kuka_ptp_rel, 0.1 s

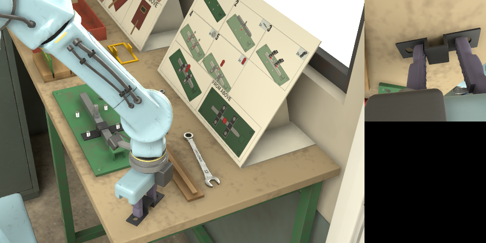R joints -4 10 -16 133 -6 43 31, 389 -58 937, 1 0 -100, -84 -55 -1, 34. Torso joints 459. Camera 111 -741 1667, 36 72 -60, 90 -43 2

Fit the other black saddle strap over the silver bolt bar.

PTP_REL {A1 0.05, A2 -0.01, A3 0.04, A4 -0.01, A5 0.00, A6 0.01, A7 -0.26}
GRIP(0.0)
